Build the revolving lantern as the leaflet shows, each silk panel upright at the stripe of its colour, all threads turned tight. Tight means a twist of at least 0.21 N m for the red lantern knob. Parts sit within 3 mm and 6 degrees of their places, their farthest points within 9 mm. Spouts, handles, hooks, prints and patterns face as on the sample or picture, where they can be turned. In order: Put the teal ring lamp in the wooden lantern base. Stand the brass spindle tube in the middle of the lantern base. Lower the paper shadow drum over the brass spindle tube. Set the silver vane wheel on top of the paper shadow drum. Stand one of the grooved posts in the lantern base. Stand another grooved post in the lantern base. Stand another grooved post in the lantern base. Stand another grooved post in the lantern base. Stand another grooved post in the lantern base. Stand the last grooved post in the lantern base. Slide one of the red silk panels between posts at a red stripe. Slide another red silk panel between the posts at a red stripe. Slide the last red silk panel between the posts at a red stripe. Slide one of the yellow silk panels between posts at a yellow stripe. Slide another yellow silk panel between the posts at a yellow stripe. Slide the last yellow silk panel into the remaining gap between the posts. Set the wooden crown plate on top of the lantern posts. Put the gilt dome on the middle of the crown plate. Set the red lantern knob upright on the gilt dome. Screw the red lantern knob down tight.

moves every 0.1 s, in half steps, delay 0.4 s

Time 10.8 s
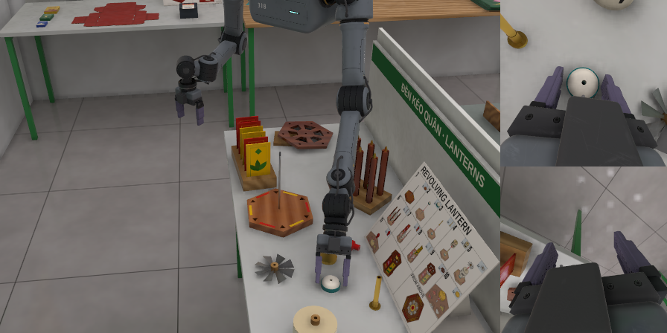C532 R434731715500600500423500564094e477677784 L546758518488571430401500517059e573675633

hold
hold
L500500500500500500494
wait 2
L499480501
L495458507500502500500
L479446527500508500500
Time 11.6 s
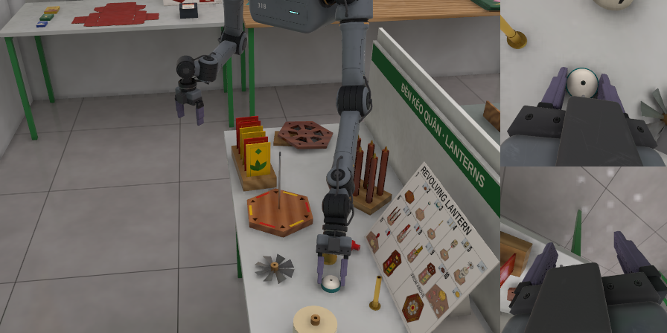C532 R434731715500600500423500564094e477677784 L546758518488571430401500517052e573675633

L462444548499514501500
L452442563499518501500
L450440567500520500500
L451438568500522500500
L453438570500520500500
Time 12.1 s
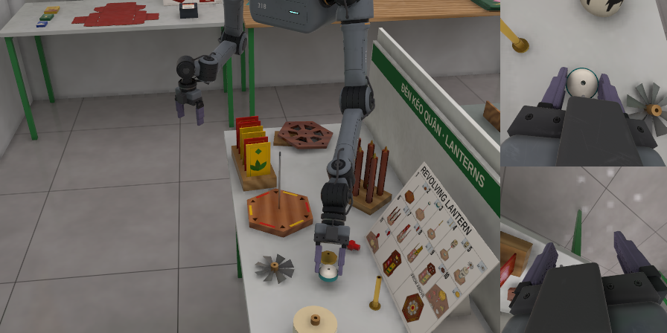C532 R435731715500600500423500564094e476677784 L543749522485571431402500521052e577678639

L455438573500520500500
L457440574500520500500
L462440575500520500500
L464438576500522500500
L468438578500522500500
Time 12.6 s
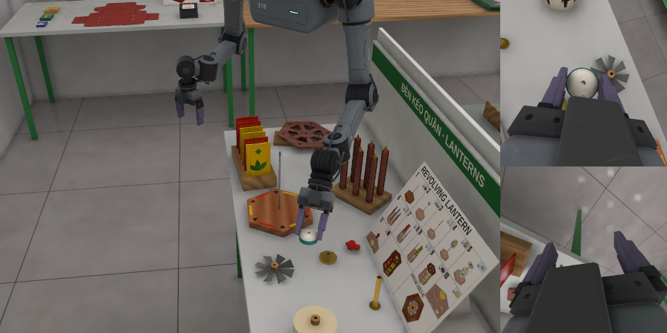C532 R434731715500600500423500564094e476677784 L530732542473571435408500539052e584682657

L471440578501520501500
L472440579501520501500
L473440581500520500500
L478440582500520500500
L480442583501520501500e493498531
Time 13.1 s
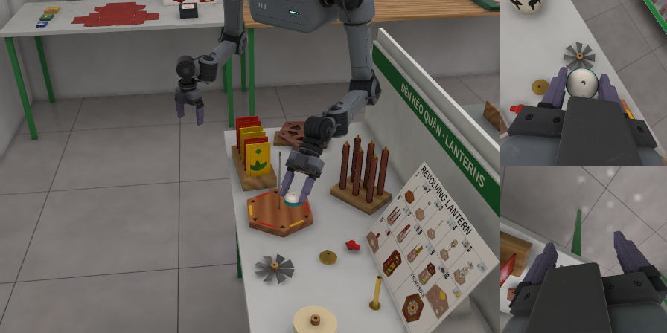C532 R434731715500600500423500564094e476677784 L521714563461571441417501556052e589683670

L484452587501522501500
L486468589500522500500
L489488575501518499500
L493502555503514500500
L496506528501508501500
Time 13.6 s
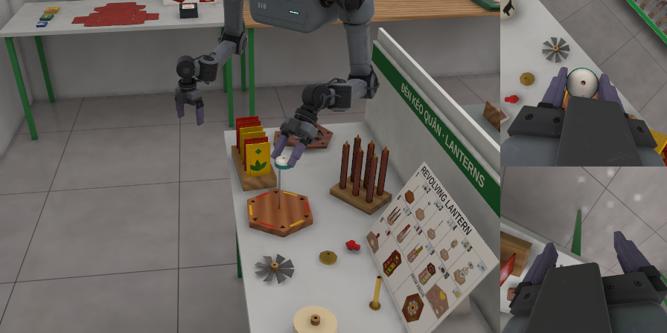C532 R434731715500600500423500564094e476677784 L515698586450570449429500570052e590682681

L497504508
hold
hold
hold
hold
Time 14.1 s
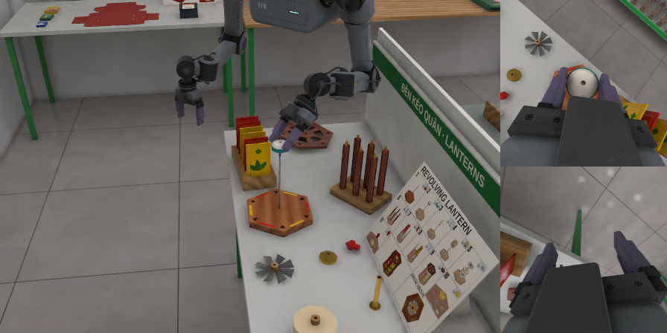C532 R435731715500600500423500564094e477677784 L513695601445571456438500579052e593680689

L500502500
L501508499
L501512499
L503512500
L501510501500502500500
L500510500
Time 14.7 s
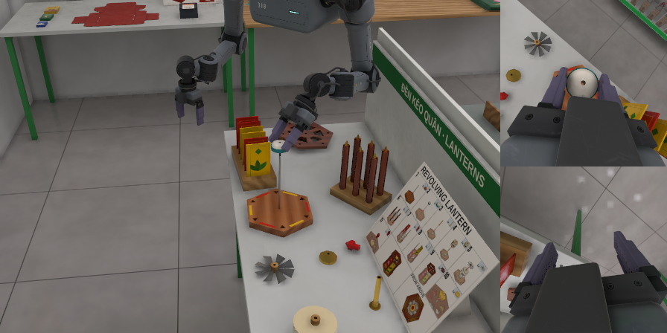C532 R434731715500600500423500564094e477677784 L513696601445571456438500579052e593680689

L500510497
L500510500
L500508500
hold
hold
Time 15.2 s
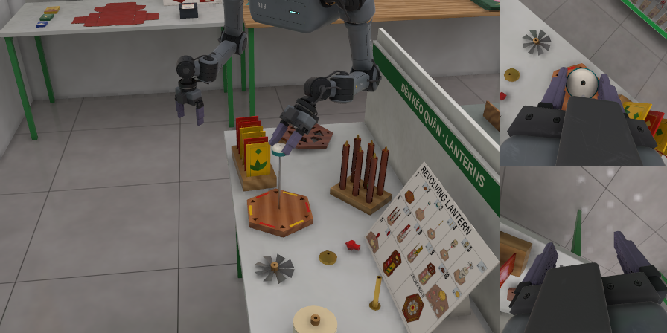C532 R435731715500600500423500564094e477677784 L513699601444571457439500579052e593679691

L500524500
L500552500
L501568501e497492532
L501574501
L500580500
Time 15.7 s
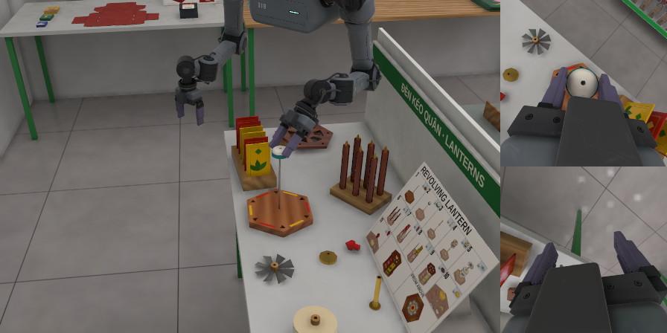C532 R434731715500600500423500564094e477677784 L513700601444571457439500579052e594679692

L500580500
L501578501
L501580501
L500580500
L500578500
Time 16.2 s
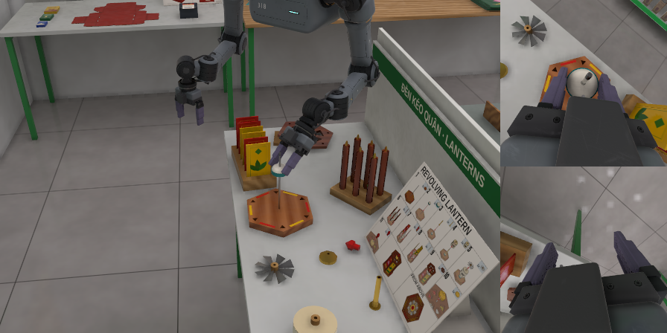C532 R434731715500600500423500564094e477677784 L513719601444571457439500579051e593678698

L500570500
L501562501
L500544500
L500524500500500500513
L500510500
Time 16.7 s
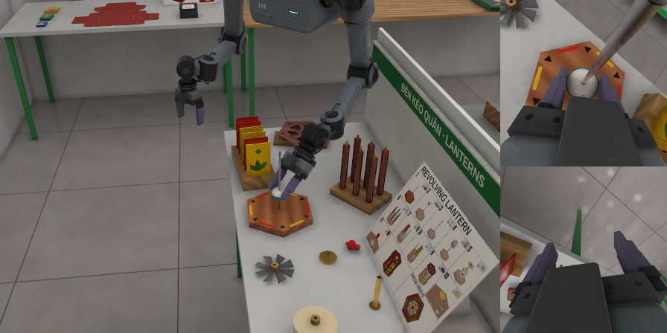C532 R434731715500600500423500564094e477677784 L513739601444571457439500579051e592678696

hold
L500500500
hold
hold
L511490509
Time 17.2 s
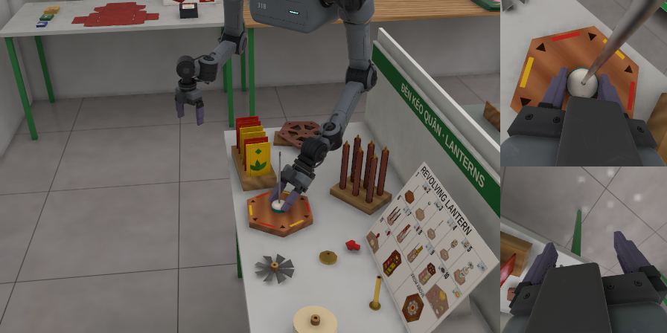C532 R434731715500600500423500564094e477677784 L513752601444571457439500579055e591679694

L522480515e512490525
L530474521
L530470524
L527474521
L519482515
L508492506
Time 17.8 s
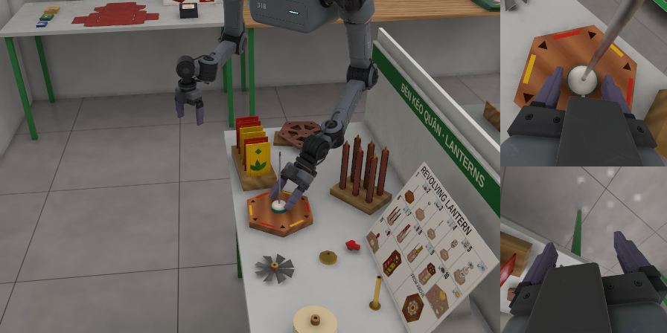C532 R434731715500600500423500564094e477677784 L515750603444571457439500579064e592678696

L501498501
L500500500
hold
hold
R500494500e500494500 L500494500e499494501
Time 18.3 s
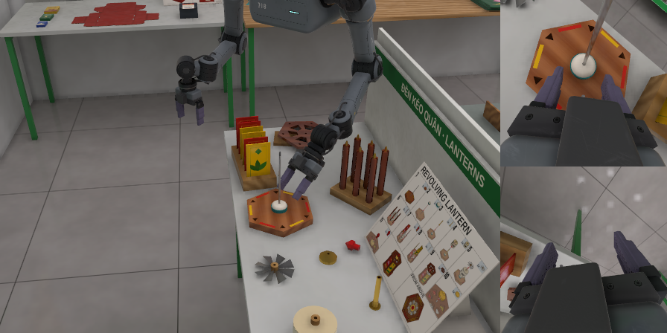C532 R435731715500600500423500564094e477677784 L521744607444571457439500579064e597675702

R500482500e500482500 L500482500e499482501
R500470500e500470500 L500470500e500470500
R500460500e499462501 L500460500e500462500
R500452500e491456505 L500452500e501458501
R500450500e490456507 L500450500e501458501
R500456500e494458503 L500456500e501460501
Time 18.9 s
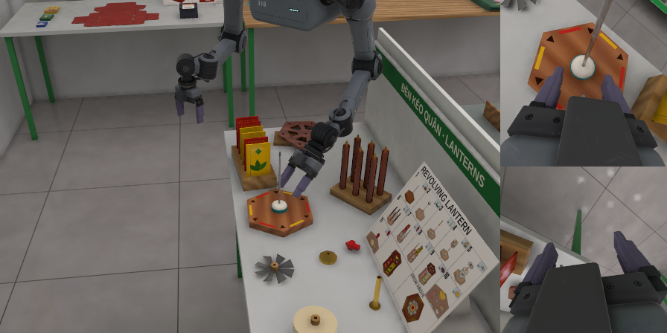C532 R434729715500600500423500564094e476675784 L521741607444571457439500579064e597673702

R500460500e500460500 L500460500e500460500
R500460500e501460499 L500460500e500460500
R500460500e500460500 L500460500e500460500
R500462500e503462497 L500462500e499460499
R500462500e503460497 L500462500e499460499
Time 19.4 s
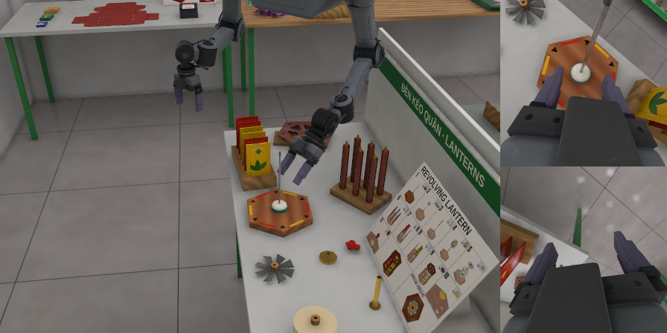C532 R435716715500600500423500564094e474664785 L521728607444571457439500579064e597662703

R500460500e500458500 L499458499e500460500
R500460500e500460500 L499460499e500460500
R500460500e500460500 L500462500e500460500
R500460500e500460500 L500460500e500460500
R500462500e501460499 L500460500e500460500
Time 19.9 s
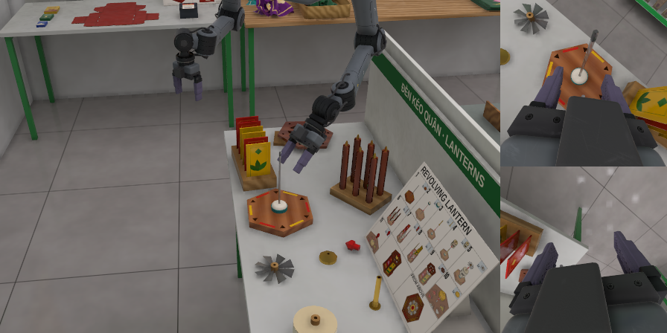C532 R435705715500600500423500564094e475652785 L521717607444571457439500579064e597651703

R500464500e504462496 L500464500e500460500
R500470500e512464492 L500470500e499460499
R500480500e512474492 L500480500e499472499
hold
hold
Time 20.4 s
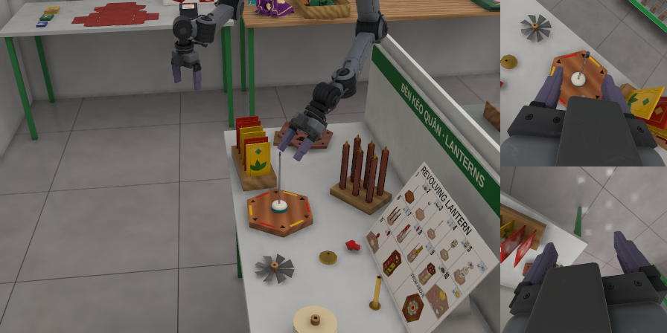C532 R435694715500600500423500564094e475641785 L521706607444571457439500579064e597639703

hold
hold
hold
L504484480500494500494
L508468455500488500500
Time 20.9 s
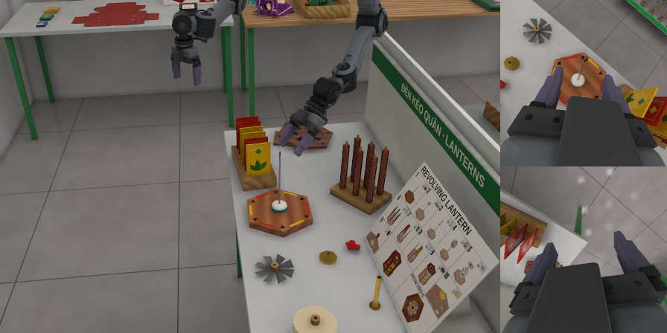C532 R435690715500600500423500564094e477636784 L521703607444571457439500579064e597634702

L513464428500484500500
L519470410500480500494
L523480401500478500500
L528488399500476500494
L533492400500476500500
L535492401500476500494
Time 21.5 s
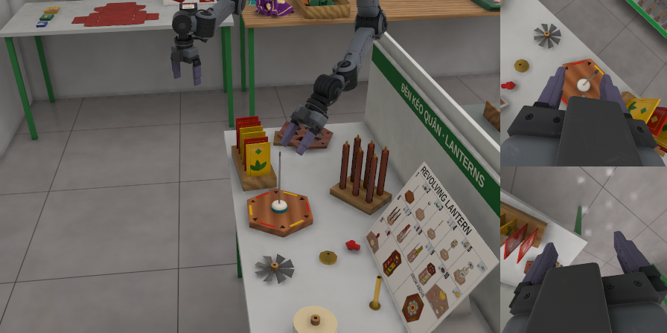C532 R435690715500600500423500564094e476636784 L523698598448571453433500574058e595635699

L539490403500476500500
L540490404500476500494
L546490407500476500500
L548490407499476499500
L551492410499476499500
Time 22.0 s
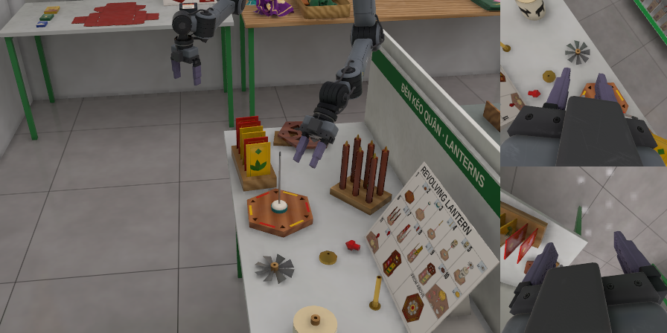C532 R435690715500600500423500564094e477636784 L531694570459571442418500557042e589641683

L555492412500476500500
L558490415500474500500
L561490415500474500500
L563492418500476500500
L566490421500476500500
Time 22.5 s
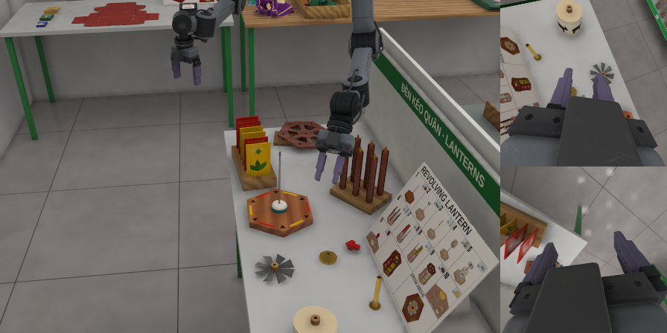C532 R434690715500600500423500564094e477636784 L544692544473571434407500537036e585642666

L569490424500476500500
L567492428499478499500
L554494443500482497500
L539494462501488499500
L519498483500494500500
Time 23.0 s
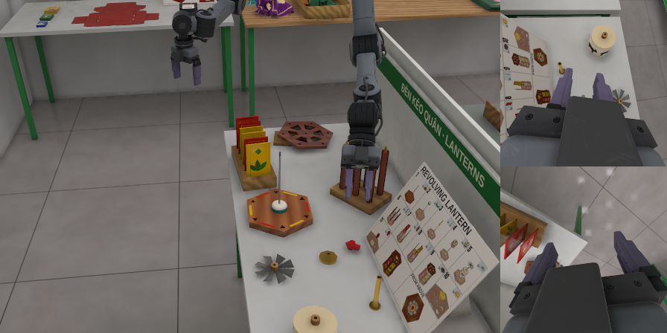C532 R435690715500600500423500564094e477636784 L561689521489571430401499514036e583639648

hold
hold
hold
hold
R500506500e500506500 L500506500e494506500
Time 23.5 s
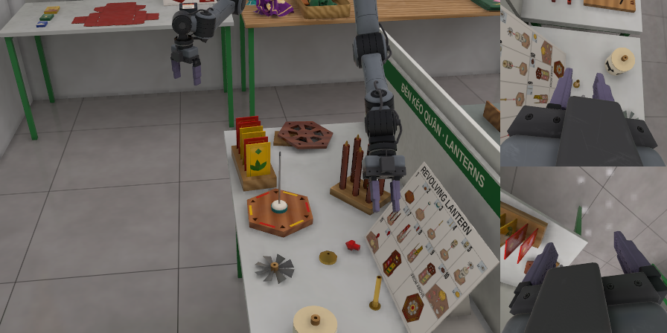C532 R435690715500600500423500564094e476636784 L574688507500571429400500500036e583634635

R500518500e500518500 L500518500e494518500
R500530500e500530500 L500530500e499530501
R500540500e501538499 L500538500e500538500
R500548500e510544493 L500548500e499540499
R500550500e513544491 L500550500e499540499
R500546500e507542496 L500544500e500540500
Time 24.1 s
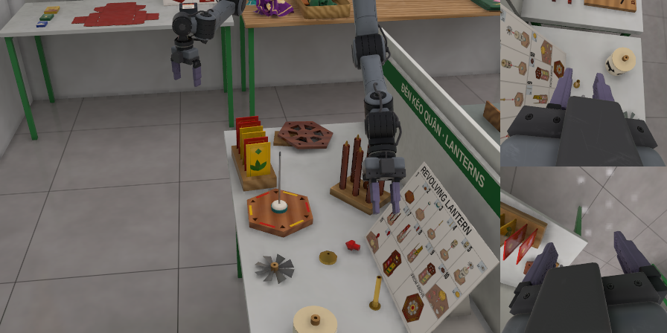C532 R434692715500600500423500564094e477638784 L574690508500571429400500500036e582636636

R500540500e500540500 L500538500e500540500
R500536500e494538503 L500536500e500540500
R500538500e497538503 L500538500e500540500
R500540500e500540500 L500540500e500540500
R500540500e500540500 L500540500e500540500
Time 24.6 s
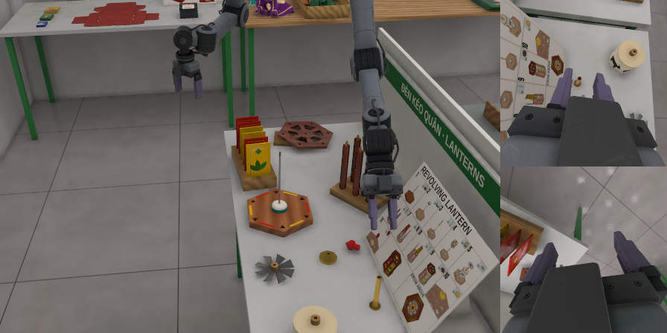C532 R435705715500600500423500564094e479649782 L574702508500571429400500500036e582647635

R500540500e500540500 L500540500e500540500
R500538500e499540501 L500538500e500540500
R500538500e499540501 L500538500e500540500
R500538500e497538503 L500538500e500540500
R500540500e499540501 L500540500e500540500
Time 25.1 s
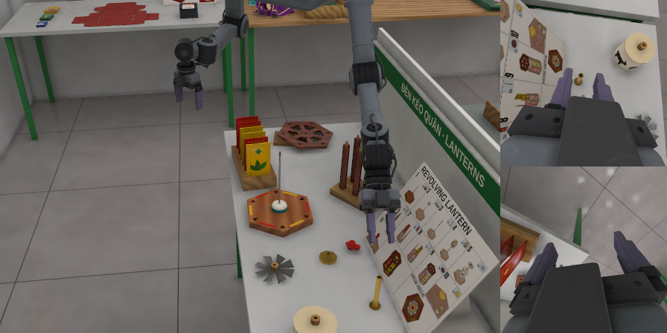C532 R435716715500600500423500564094e479660782 L574713508500571429400500500036e582658635

R500538500e497540503 L500538500e500540500
R500530500e488536508 L500530500e501540501
R500518500e487526509 L500518500e501532501
Re494512505 Le500514500
R500502500 L500502500
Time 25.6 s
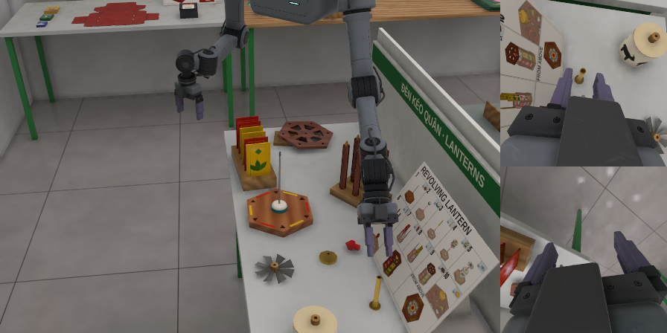C532 R435727715500600500423500564094e478671783 L574724508500571429400500500036e582669635

R500502500
hold
hold
L498524489500498500494
L497546479
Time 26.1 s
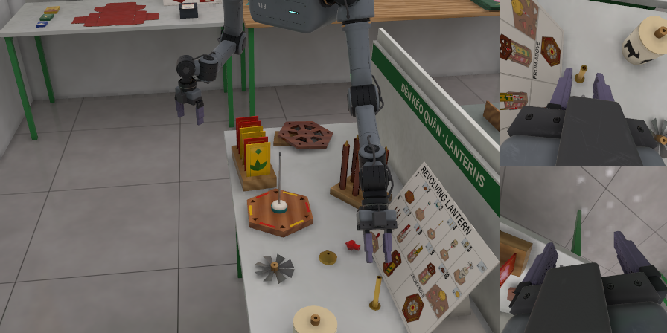C532 R434731715500600500423500564094e476677784 L574729508500571429400500500036e582676636

L497556476
L500556476
L501544480500500500495
L499528487
hold
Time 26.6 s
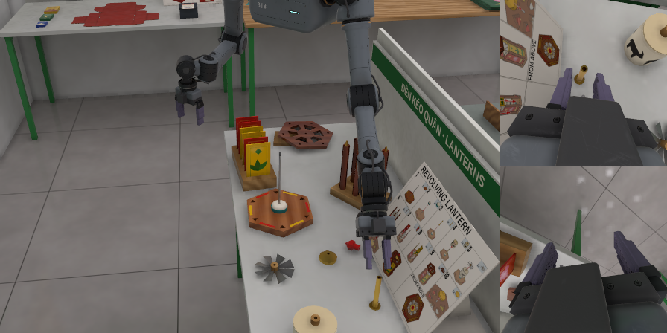C532 R434731715500600500423500564094e477677784 L573734505500571429400500499036e580674632

L500504500
hold
hold
L500500500500500500494
hold
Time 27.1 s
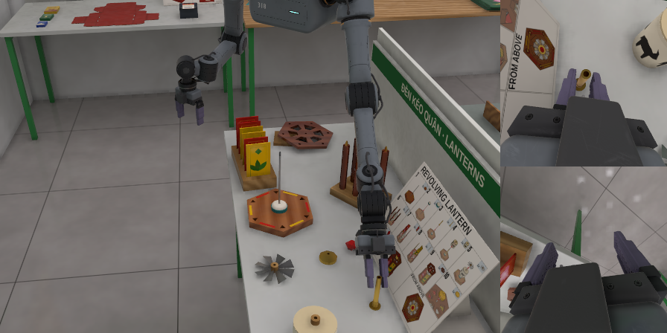C532 R434731715500600500423500564094e477677784 L573744501500571429400500499025e577668623

hold
hold
L500500500500500500494
hold
L499500501500500500496
hold
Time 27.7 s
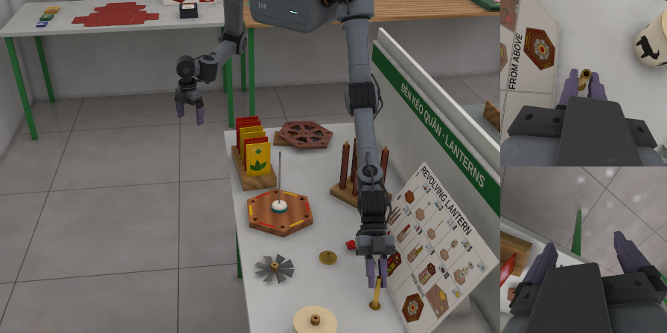C532 R434731715500600500423500564094e477677784 L573744501500571429400500499019e578668622

L500500500500500500496
hold
hold
hold
L499478501
